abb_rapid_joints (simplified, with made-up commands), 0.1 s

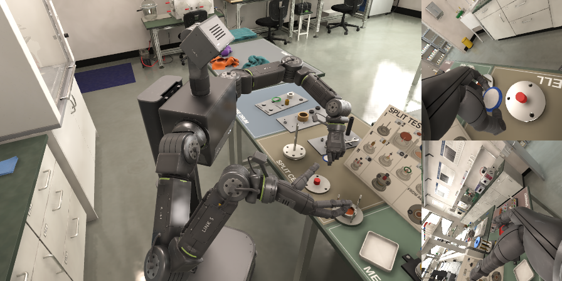R joints 14 53 19 142 47 -66 131, 476 -272 409, 69 72 4, 71 -65 -27, 81, tips 13 -10 103, 18 89 104, 3 90 105, -11 90 102, -24 88 86. L joints 89 55 -100 102 113 -51 -46, 487 157 118, -1 0 -100, -15 99 0, 23, tips 14 -15 91, 14 -63 92, 5 -38 53, -9 -36 47, -18 -35 42. Torso joints 751. Base. Camera 434 -729 852, -36 72 -60, 92 39 -8
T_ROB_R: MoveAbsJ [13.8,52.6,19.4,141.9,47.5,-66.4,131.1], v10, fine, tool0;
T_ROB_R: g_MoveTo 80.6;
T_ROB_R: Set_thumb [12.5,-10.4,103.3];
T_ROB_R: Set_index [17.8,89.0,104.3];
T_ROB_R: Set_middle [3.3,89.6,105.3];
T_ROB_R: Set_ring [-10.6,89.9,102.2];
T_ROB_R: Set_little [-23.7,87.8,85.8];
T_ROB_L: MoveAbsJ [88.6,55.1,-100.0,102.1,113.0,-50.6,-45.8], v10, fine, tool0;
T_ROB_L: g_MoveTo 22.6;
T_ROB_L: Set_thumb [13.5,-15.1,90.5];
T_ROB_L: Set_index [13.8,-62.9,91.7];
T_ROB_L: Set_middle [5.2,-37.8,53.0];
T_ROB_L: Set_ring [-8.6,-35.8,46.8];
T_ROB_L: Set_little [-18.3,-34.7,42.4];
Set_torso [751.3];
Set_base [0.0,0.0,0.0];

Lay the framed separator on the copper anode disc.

T_ROB_R: MoveAbsJ [13.8,52.7,19.5,141.9,47.6,-66.4,131.0], v10, fine, tool0;
T_ROB_L: MoveAbsJ [86.9,40.9,-98.7,88.3,118.0,-53.5,-54.6], v600, fine, tool0;
T_ROB_L: g_MoveTo 7.3;
T_ROB_L: Set_thumb [13.3,-20.5,89.5];
T_ROB_L: Set_index [14.5,-57.7,90.4];
T_ROB_L: Set_middle [5.3,-37.3,53.3];
T_ROB_L: Set_ring [-9.0,-35.1,47.4];
T_ROB_L: Set_little [-17.9,-34.2,42.8];
Set_base [-0.1,0.1,0.0];
